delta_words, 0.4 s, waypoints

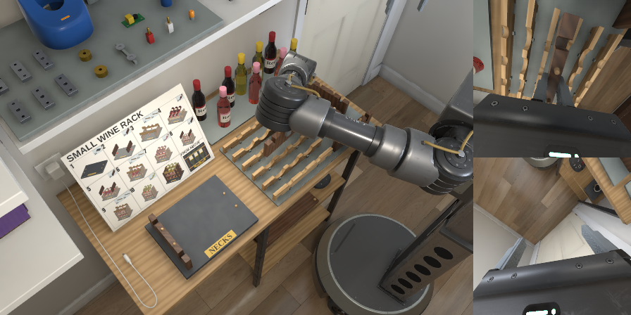R 594 925 1219, 0 100 0, -99 0 -15, 110. L 163 1090 808, 0 100 0, 72 1 -70, 18. Base. Camera 1216, 0 84 54, 100 0 0

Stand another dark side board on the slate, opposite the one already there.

R right 0 L left 60 up 9 near 69 ccw 28 close 18 B500500500
